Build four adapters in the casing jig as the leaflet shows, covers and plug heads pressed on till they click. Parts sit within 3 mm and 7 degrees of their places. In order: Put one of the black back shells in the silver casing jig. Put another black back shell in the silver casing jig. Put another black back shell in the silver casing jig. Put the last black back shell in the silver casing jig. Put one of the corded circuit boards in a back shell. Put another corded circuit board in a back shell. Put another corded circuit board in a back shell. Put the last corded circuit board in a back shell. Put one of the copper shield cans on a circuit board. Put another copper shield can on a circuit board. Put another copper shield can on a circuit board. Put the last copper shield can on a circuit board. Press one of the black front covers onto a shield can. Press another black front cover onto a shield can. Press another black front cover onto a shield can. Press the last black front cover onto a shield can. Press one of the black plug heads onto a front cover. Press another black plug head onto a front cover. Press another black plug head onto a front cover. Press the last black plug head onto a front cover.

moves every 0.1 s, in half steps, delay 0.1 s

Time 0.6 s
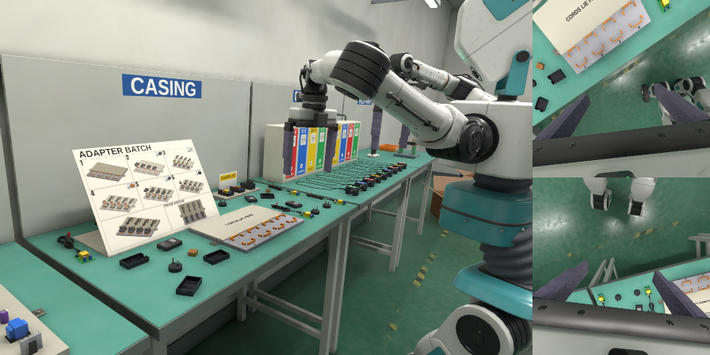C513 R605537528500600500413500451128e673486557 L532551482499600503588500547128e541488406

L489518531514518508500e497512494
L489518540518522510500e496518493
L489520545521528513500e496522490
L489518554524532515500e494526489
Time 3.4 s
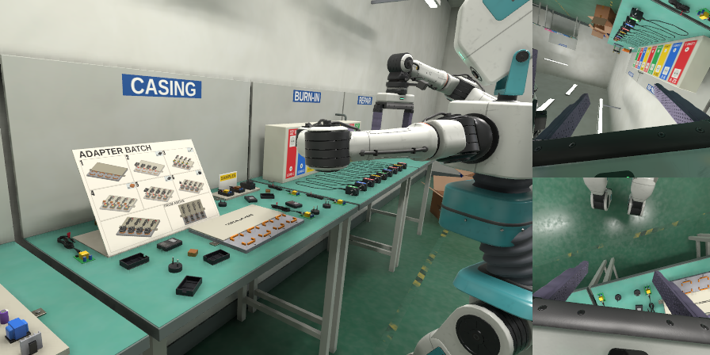C513 R605537528500600500413500451128e673486557 L564532547549508587418536544128e531523413

L553514443525552589500e496482504
L535526439519552586500e496482507
Re500500500 L518542439513552581500e497480511
L504556439503550574500e497480517
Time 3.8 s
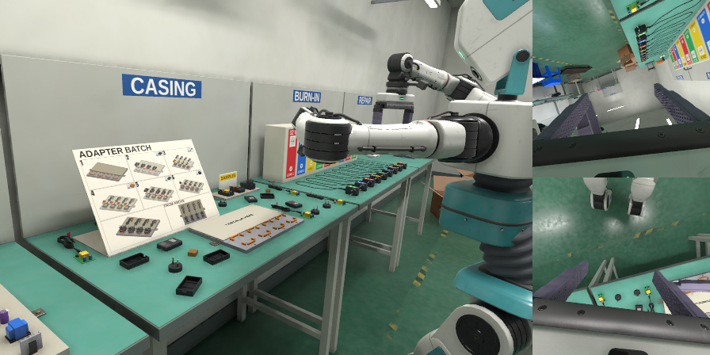C513 R605537528500600500413500451128e672486557 L573537535566534567438475574128e530519414

L490562439496548569500e496478524
L476564439489544565500e496472527
L460558441485538561500e496474524
L444546442482534558500e497474523
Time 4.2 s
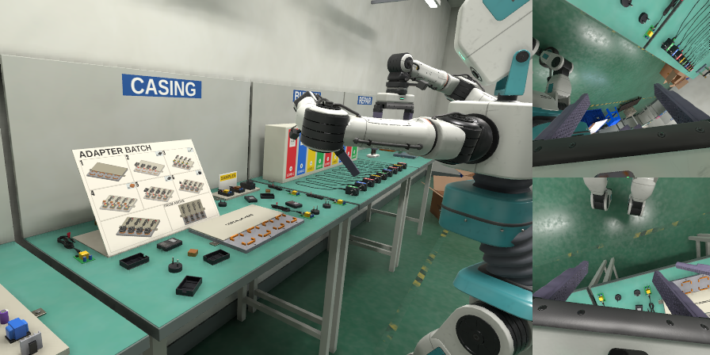C513 R605537528500600500413500451128e673486557 L570550521559569542486458590128e529514418

L435534447481530554500e499470521
L430524451479524550500e499474518
L429512452479520544500e500476514
L430502457480516540500e502474513
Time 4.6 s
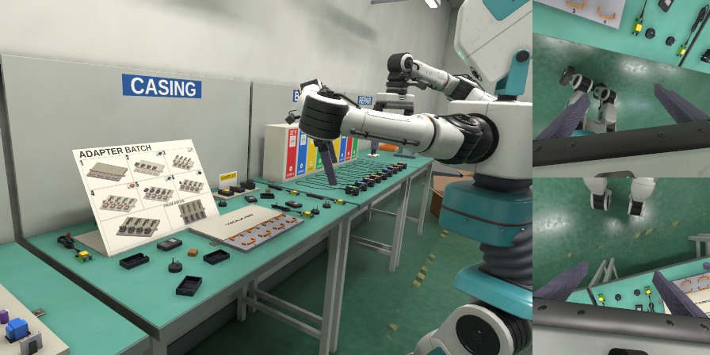C513 R605537528500600500413500451128e673486557 L555557510534592520519472594128e529509422

L435496461482512535500e501480507
L443492466485510530500e503478506
L452488472486508526500
L459488476489504520500
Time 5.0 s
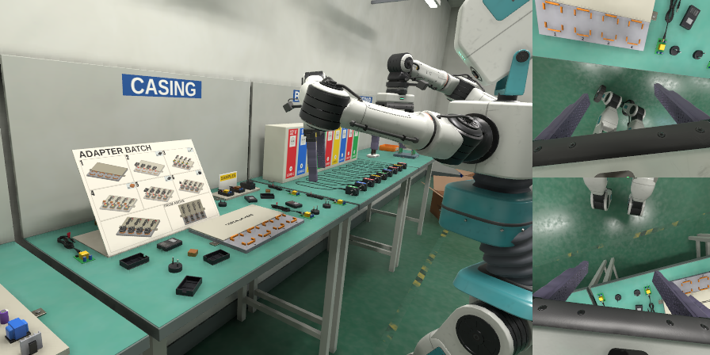C513 R605537528500600500413500451128e673486557 L542556502511599506533490594128e530504424

L470490482490502516500
L480492486494502511500
L490494493497502506500
hold
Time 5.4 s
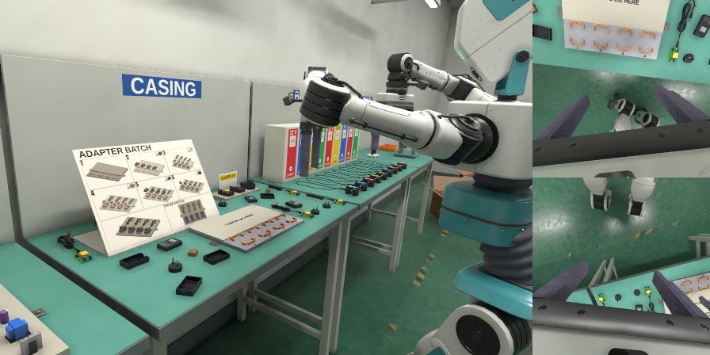C513 R605537528500600500413500451128e673486557 L536553498500600500535499594128e530502425

hold
hold
B497500500
B488500500
L500500500 B476500500
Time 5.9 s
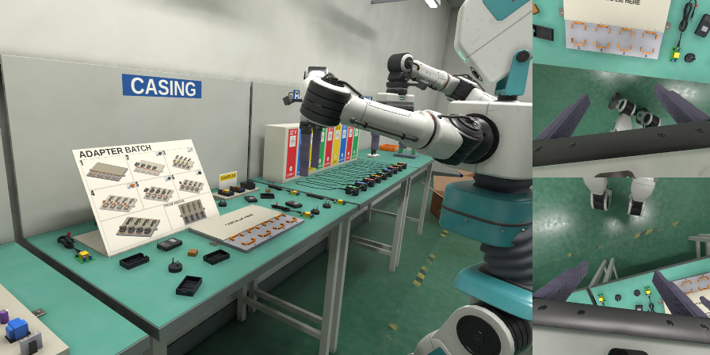C513 R605537528500600500413500451128e673486556 L536554497500600500536500593128e530502424

B464500500
B454500500
B446500500
B441500500
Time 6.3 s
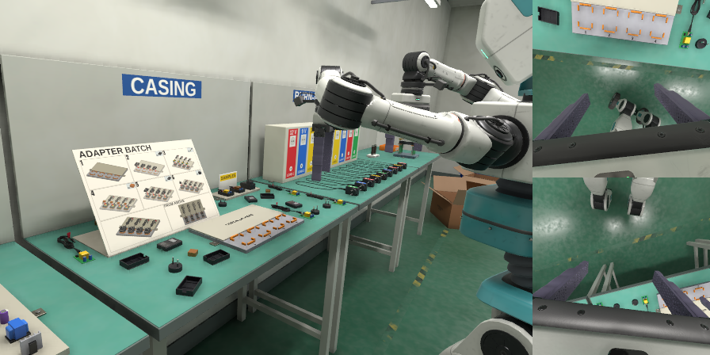C513 R614537513500600500413500451128e680486544 L544554483501600500536500593128e537502412

B437500500
B435500500
B436500499
B440500499
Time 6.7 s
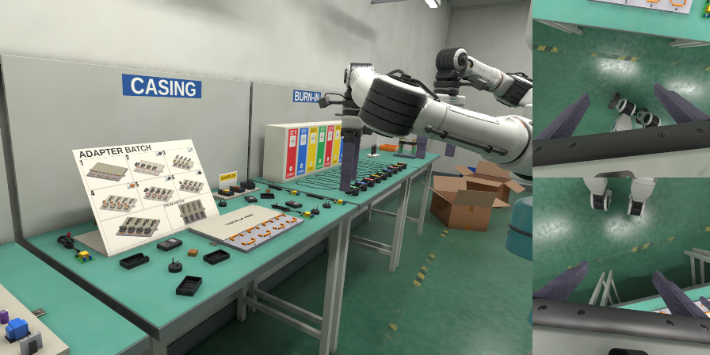C513 R627537489500600500413500451128e693486520 L558553459500600500536500593128e551502389

B445500500
B452500500
B461500500
B472500500
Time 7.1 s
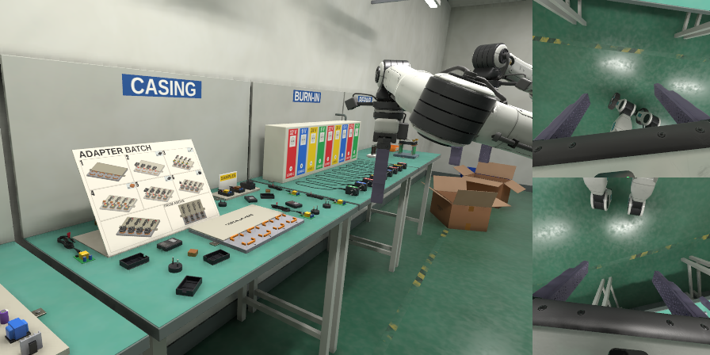C513 R639537469500600500413500451128e706486499 L570553438500600500536500593128e563502367

B484500500
B495500501
L499502501 B502500506
B506500513
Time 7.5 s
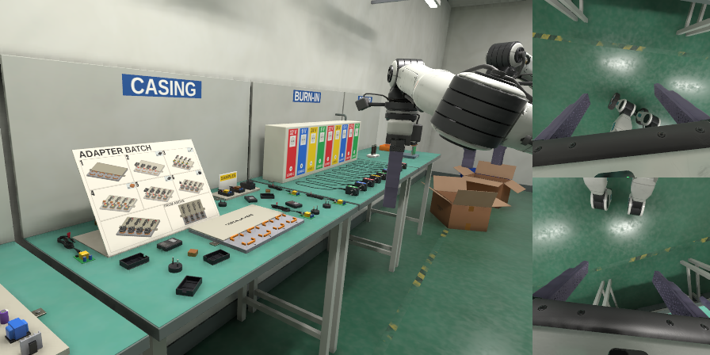C513 R642537463500600500413500450128e710486492 L573553433500600500535500594128e567502360

B509500522
R499500499 L499500499 B513500530
B516501538
B519501546
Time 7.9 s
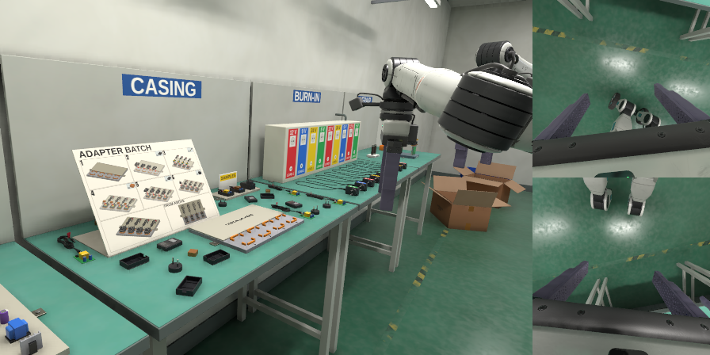C513 R634537463500600500417500444128e701486496 L567553427500600500528500596128e567502355

L499500499 B522501553
B524501559
B527502565
R499500499 B529502570
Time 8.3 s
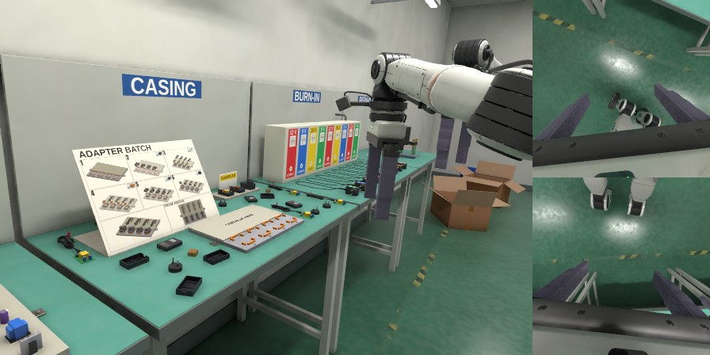C513 R617537459500600500428500431128e680486502 L557553413500600500512500599128e569502342

B531502574
L501502499 B532502577
L501500499 B533503579
B534503581
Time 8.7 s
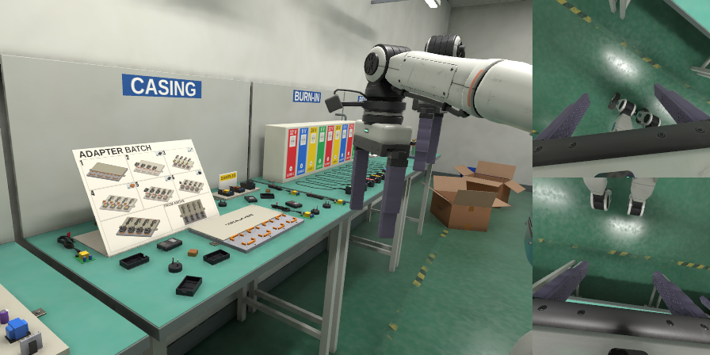C513 R596537450500600500445500416128e648486506 L548553391500600500489500599128e575502325

B534503582
B534502582
B534502581
B533502579
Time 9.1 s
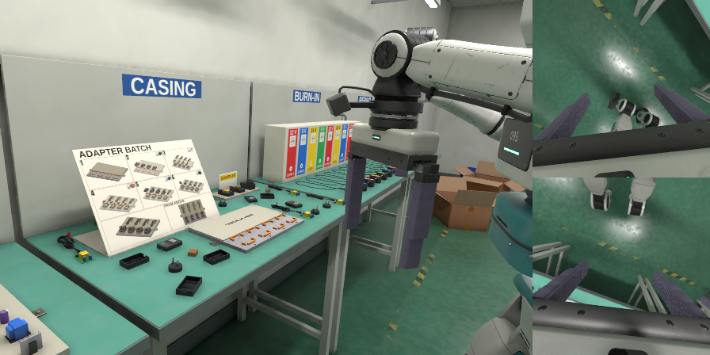C513 R576537434500600500467500405128e612486501 L544553365500600501465500594128e587502308

B532503576
B530503572
B528502568
B526501563
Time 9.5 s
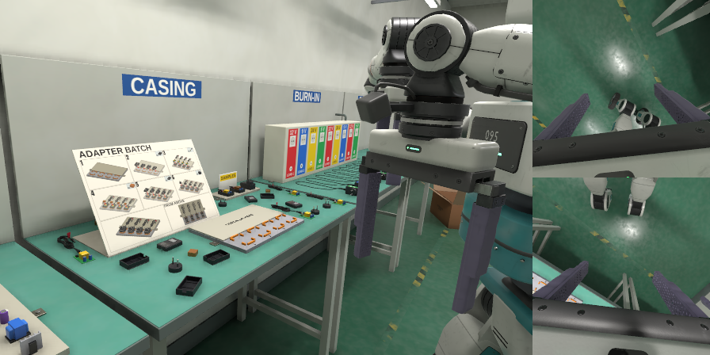C513 R561537415500600500490500401128e580486489 L546553341500600501445500583128e600502295

B524501557
B521501550
B518501543
L500500500 B515500536
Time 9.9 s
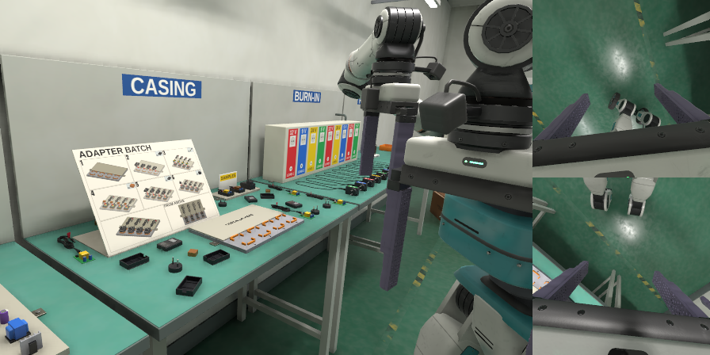C513 R553537400500600500506500400128e559486475 L550553324500600501431500573128e613502288

L499500501 B512500528
R500500503 B508500520
B504500511
L501500501 B502500502
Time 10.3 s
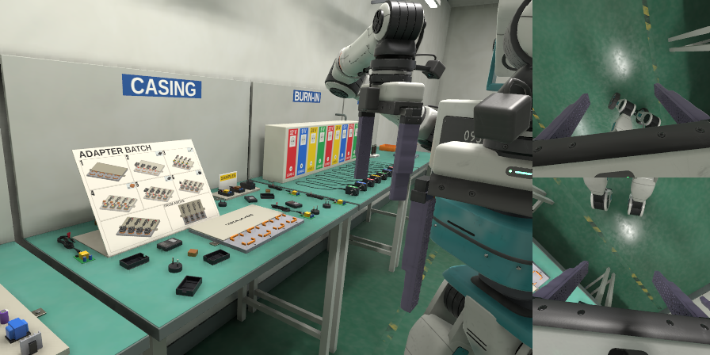C513 R550537393500600500514500401128e549486466 L553554317500600501426500567128e619502285

B505500491
L499500501 B512500480
B520500469
R496502501 L496500501 B527499458
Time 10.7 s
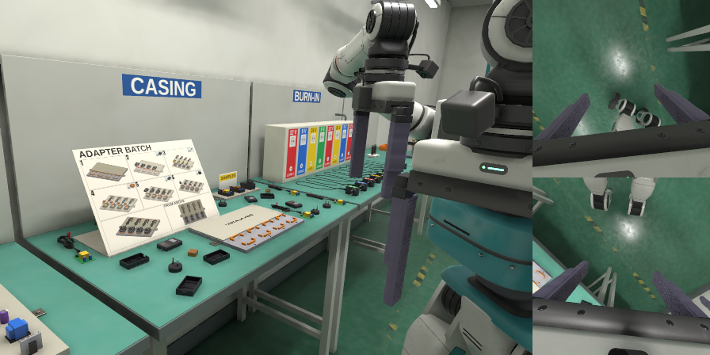C513 R546537396500600500510500401128e548486468 L546553320500600500429500570128e614502285

L496500501 B533498448
B538498440
R497500503 B542498433
R499500501 B545497428
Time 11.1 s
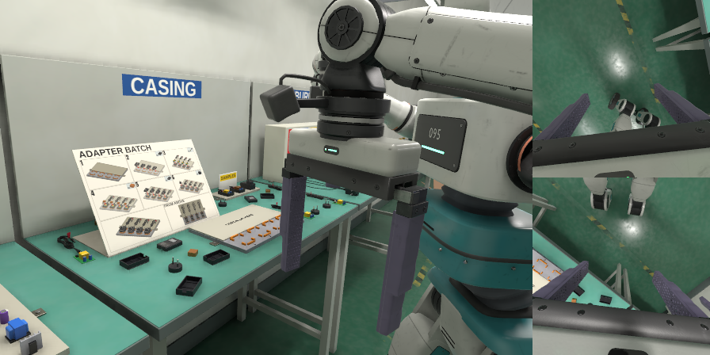C513 R528537411500600500494500400128e542486481 L516553336500600500441500581128e580502290

L500500503 B547496424
B548496422
B548497422
L500500500 B547497425
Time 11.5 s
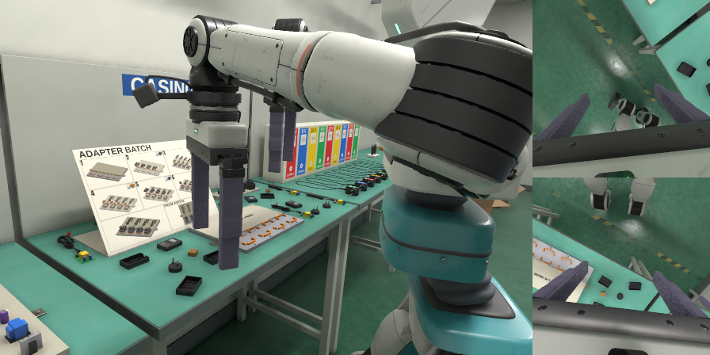C513 R508537436500600500471500404128e538486501 L479553367500600500461500592128e531502306

B545497428
B542497433
B537498440
B532498449
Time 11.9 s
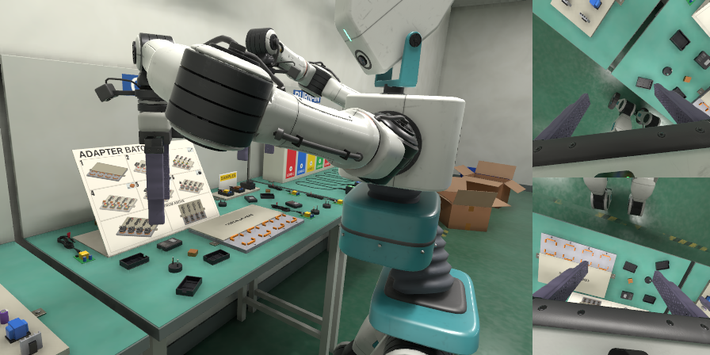C513 R495537463500600500451500413128e538486520 L451554401501600500482500598128e488502332

B526499458
B519500469
L501500496 B512500480
R501498496 B505500491
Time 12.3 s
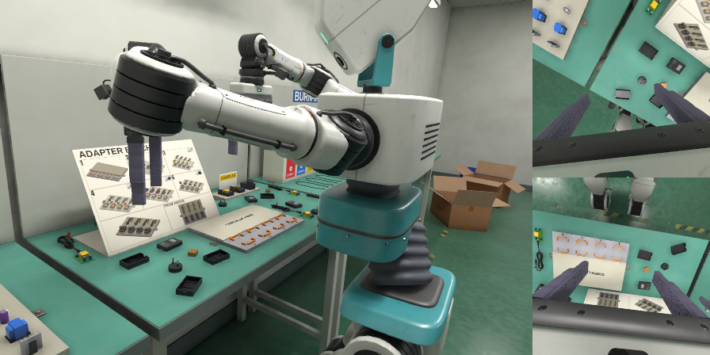C513 R491537479500600500442500419128e540487532 L440554423501600500493500600128e466502352

L501498496
R500500497
hold
hold
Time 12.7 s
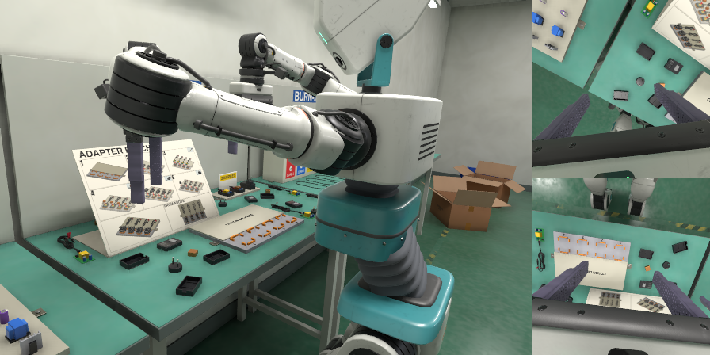C513 R491537479500600500441500419128e541486533 L440553423500600500494500600128e464502354

hold
hold
R496512496500510500460
R491528489499526499460
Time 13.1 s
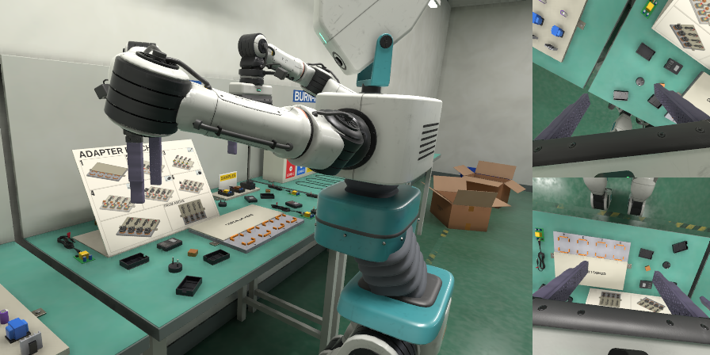C513 R490537479500600500440500420128e541486533 L440553423500600500494500600128e464502354

R484554479497546497460
R476576470496564496500
R470592465494576497460
R467598462493580499468
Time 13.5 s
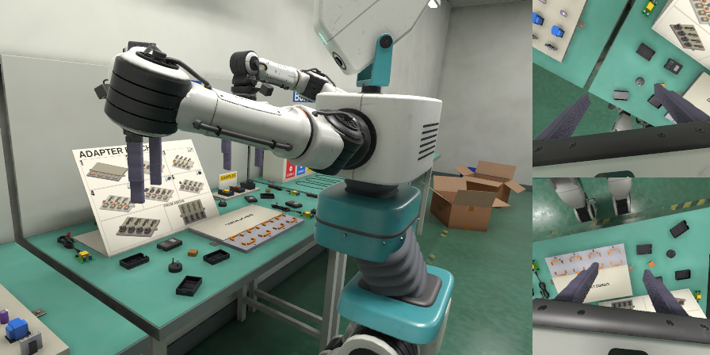C513 R486551474502600497414501449088e537490530 L440553423500600500494500600128e464502354

R469600461493582499500
R467598462493582501500
R466598461493582501500
R467598462493582501500
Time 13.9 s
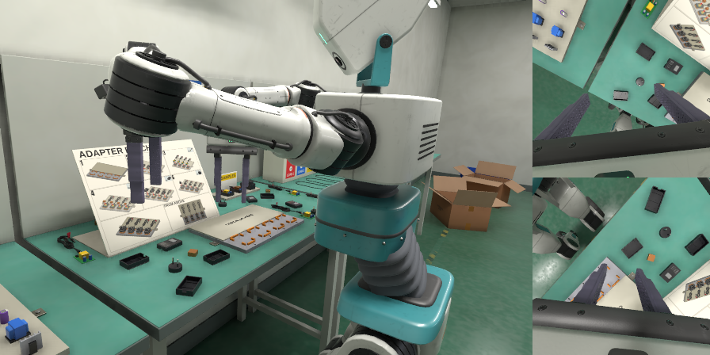C513 R479573466500600492400500508056e532499526 L440553423500600500494500600128e464502354

R470594465493578504500e481530473
R473584468494570506500e486524475
R481560476496552504500
R489536486497532503500
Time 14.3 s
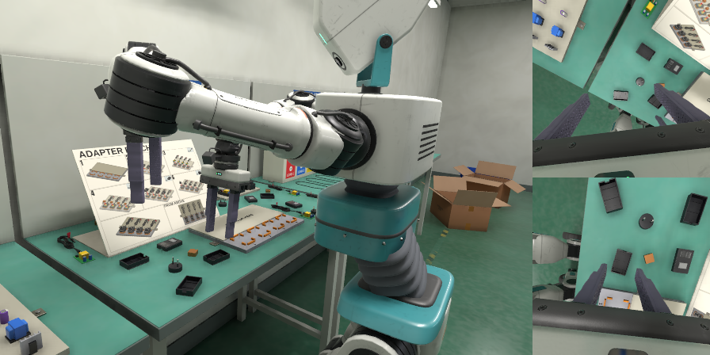C513 R473592458493599490419500559056e527507520 L440553423500600500494500600128e464502354

R494516494499514501500
R499504499
hold
hold
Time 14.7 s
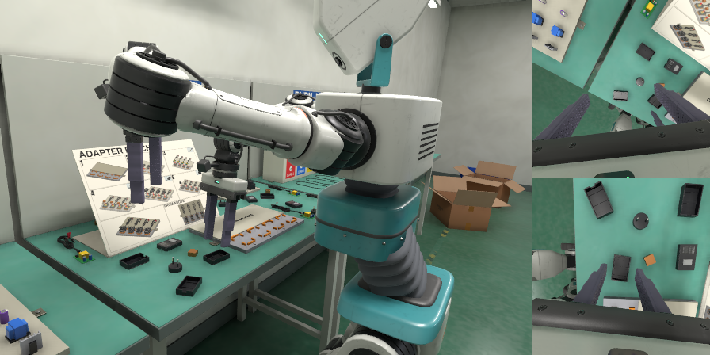C513 R472595457491599490425500567056e526509518 L440553423500600500494500600128e464502354

R500516500
R500532500
R500538500
R500534500
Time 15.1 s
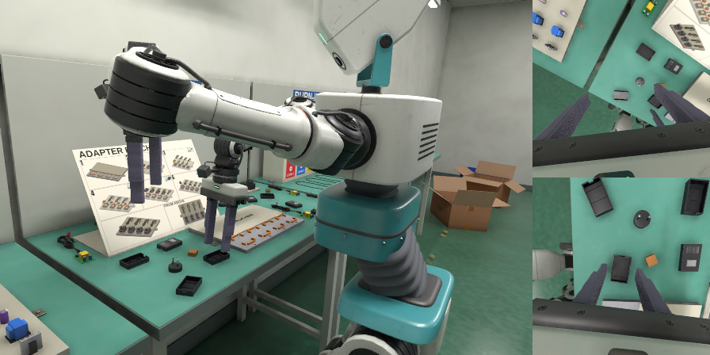C513 R472600457491599490425500566056e526511518 L440553423500600500494500600128e464502354

R500530500
R500522500
R500512500
hold
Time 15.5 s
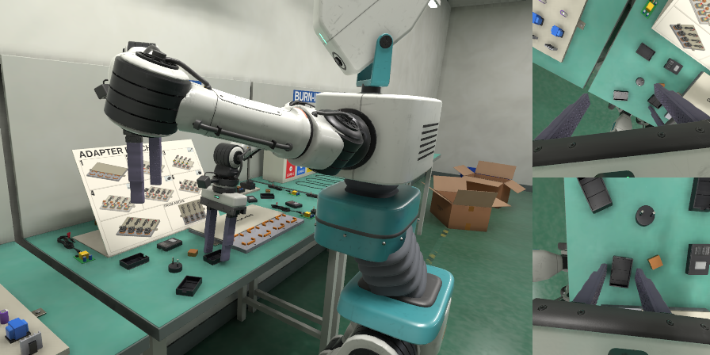C513 R472605457491599490425500566056e525515517 L440553423500600500494500600128e464502354

hold
hold
R501500499500502500478 L500500500500500500460
L500500500500500500460
L500500500500500500460
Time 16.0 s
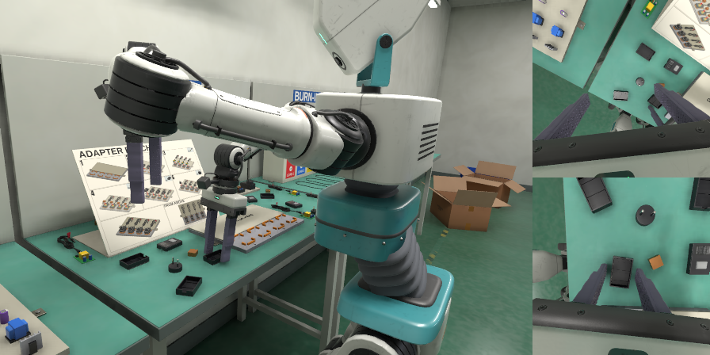C513 R472606457491599490426500567056e525515517 L440553423500600500494500600128e464502354

L500500500500500500460
L500500500500500500460
L500500500500500500469
hold
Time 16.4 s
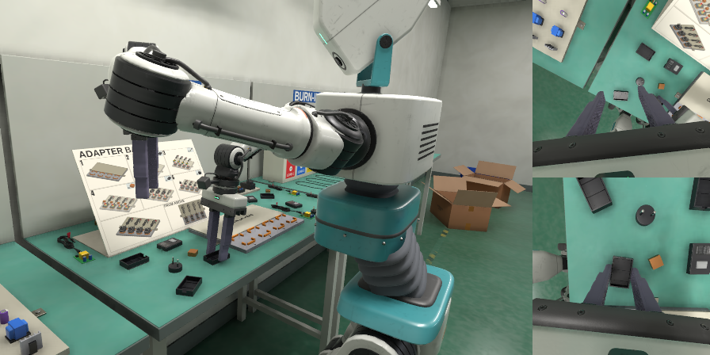C513 R472606457491599490426500567038e525515517 L440553423500600500494500600056e464502354

hold
R499490501 L496506504500496500500
R499472501 L490516513500486500500
R506454508500506500500 L480534528500470500500
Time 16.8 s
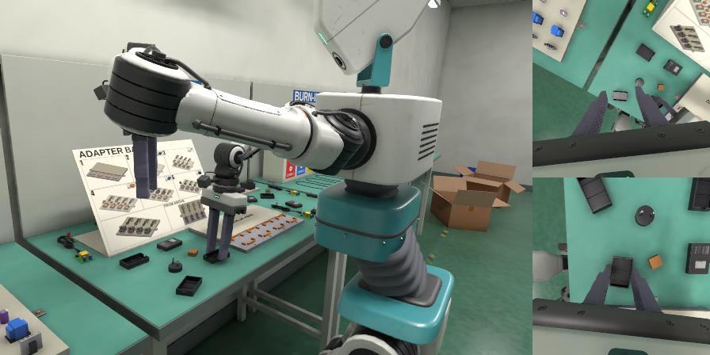C513 R472604457491599490426500567038e526514517 L439554424500600500492500600056e464502354

R517442523500518500500 L465556547500450500500
R531450548500534500500 L452574563500436500500
R547474572500550500500 L447588571500428500500
R559494589499562499500 L450594571500430503500e469508574
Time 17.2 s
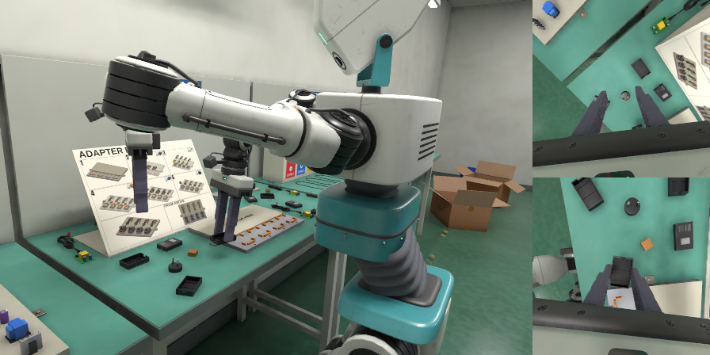C513 R477594464488599492440499580038e529506524 L431568435501600500454501589056e459502363

R564500597500570497500 L457594561500438503500e475514568
R569500601501572499500 L468588544501454501500e481522554
R569500601501572499500 L480582526501472501500
R569500601500572497500 L490566513503486503500
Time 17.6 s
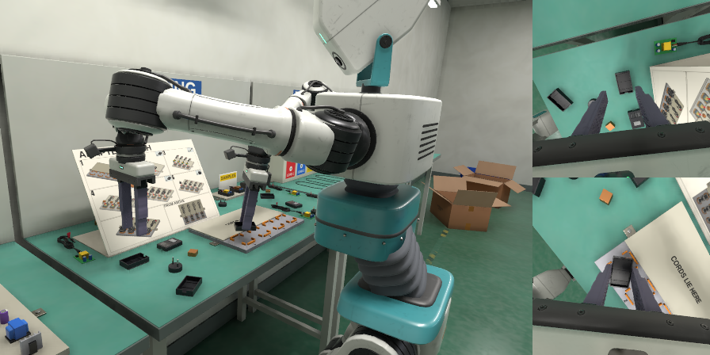C513 R491593486485599498487500599038e541497540 L423587446501600499422501563056e453505379

R569502601500572497500e571478556 L496542504
R564502597501568499500e571478548 L499522499501500501500
R559502589501564499500e567486541
R547506572501552499500e553492529
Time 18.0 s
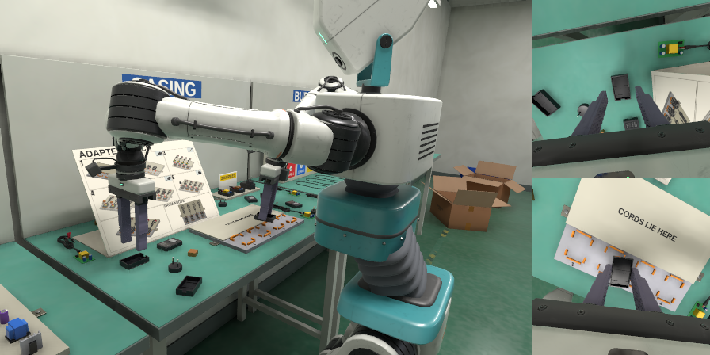C513 R506594507487599505538501592038e557493553 L422596447500600500420500560056e452509381

R531514548501536499500e530502518
R516514524501520499500
R506508508 L499500501
hold
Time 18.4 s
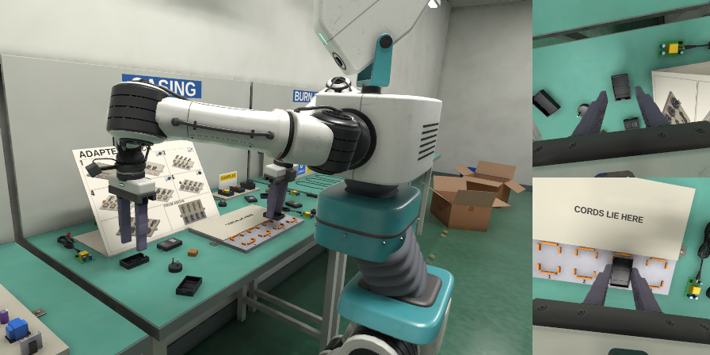C513 R512596516489599508559500581038e565492558 L422596447500600500420500560056e452510381

R500500500500500500500
hold
R500508500 L500508500
R499522499 L500522500
R499528499500502500500 L500534500
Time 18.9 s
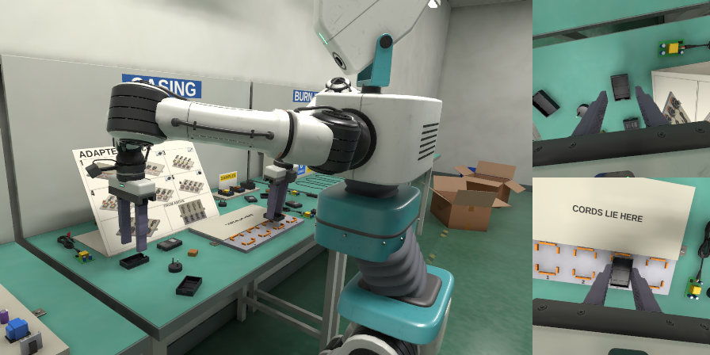C513 R512597516489599508559500581038e565493558 L422597447500600500420500560056e452510381

R500524500 L500538500
R500518500 L500532500
R500514500 L501526499
R500510500 L500516500
